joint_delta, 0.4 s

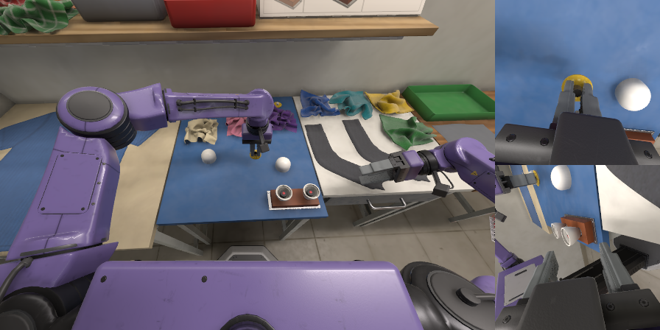R joints 65 102 102 106 2 -96 19, 369 -364 117, 0 87 -50, 0 -50 -87, 60. L joints 107 9 70 84 -44 -89 95, 495 -30 72, 1 0 -100, 0 -100 0, 12. Torso joints 624. Base. Head 0 57. Camera 120 0 566, 54 0 -84, 0 -100 0

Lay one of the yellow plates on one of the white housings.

R500500499500499501499500 L560437528567548504615497 B500500500 E501500
